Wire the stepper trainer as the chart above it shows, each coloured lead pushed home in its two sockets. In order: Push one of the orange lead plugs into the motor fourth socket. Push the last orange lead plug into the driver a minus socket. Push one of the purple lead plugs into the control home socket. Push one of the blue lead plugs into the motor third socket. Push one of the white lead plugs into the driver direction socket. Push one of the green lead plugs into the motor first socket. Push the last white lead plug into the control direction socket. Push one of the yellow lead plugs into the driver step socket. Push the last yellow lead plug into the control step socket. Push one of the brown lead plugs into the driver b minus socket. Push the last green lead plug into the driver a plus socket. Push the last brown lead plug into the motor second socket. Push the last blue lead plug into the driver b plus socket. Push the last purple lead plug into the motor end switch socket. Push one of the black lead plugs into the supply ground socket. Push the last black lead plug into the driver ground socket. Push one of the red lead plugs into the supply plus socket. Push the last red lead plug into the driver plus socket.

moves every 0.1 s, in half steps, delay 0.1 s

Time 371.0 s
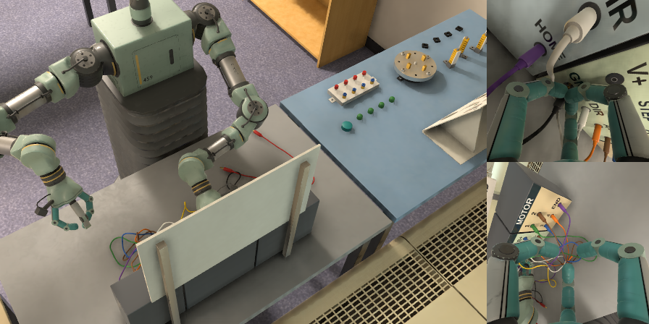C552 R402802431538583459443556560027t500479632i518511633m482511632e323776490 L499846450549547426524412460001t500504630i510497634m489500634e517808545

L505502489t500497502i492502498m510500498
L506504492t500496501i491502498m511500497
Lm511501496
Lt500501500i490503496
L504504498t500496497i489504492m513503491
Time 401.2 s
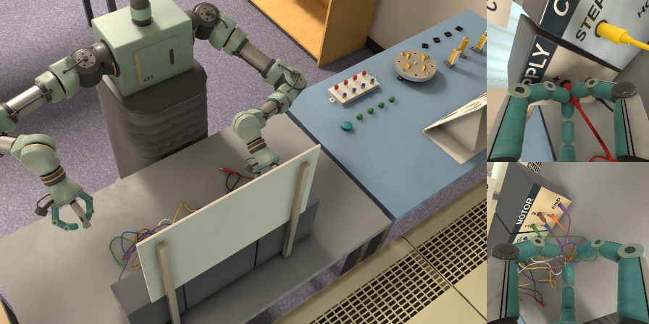C552 R402802431538583459443556560027t500479632i518511633m482511632e323776491 L541830481549549428415544472007t500514632i505497628m487493632e550810582

L510496490i495503496m512510490e489516495
L511496488498498499500t500489493i495503496m514510489e490512493
Lt500488491i494504495m515511487e493506493
Li494503496
Li495503497
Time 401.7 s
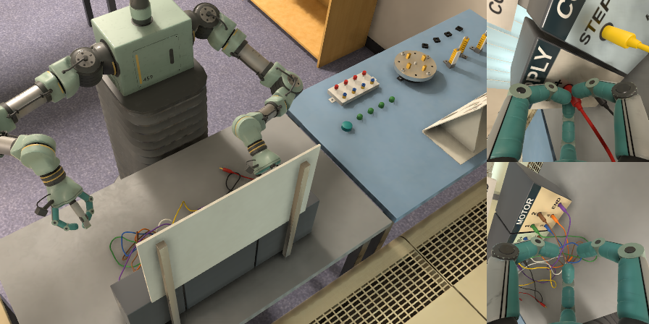C552 R402802431539583459443556560027t500479632i518511633m482511632e323776490 L542830479550546427416544470006t500514632i503498626m487494632e548814582

hold
hold
R521504522509506497500 L502496501t500493496i498502499m508506494e496506499
R541514543521512495500 L499498504t500500501i499500500m501500500e493516503
R563524563531518494500 L497498508t500502500i501499500m499499500e491520503
R571528573534522497500 L497498508t500503500i503498500m497499500e491520503
